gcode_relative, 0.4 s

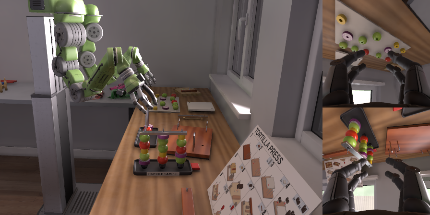R 475 -429 247, 59 -16 -79, 26 97 0, 44, tips 18 -30 147, 18 30 147, -18 30 146, -18 -30 147. L 432 393 177, 46 27 -85, -50 87 0, 52, tips 19 34 147, 18 -34 146, -18 -34 146, -18 34 146. Base. Camera 537 -1549 585, -1 96 -29, 100 2 2

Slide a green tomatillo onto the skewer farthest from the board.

T1 G91 G1 X0.3 Y0.1 Z-0.1 A0.0 B0.0 C0.0 S44.3
T2 G91 G1 X34.9 Y21.4 Z-64.1 A0.0 B0.0 C0.0 S52.0
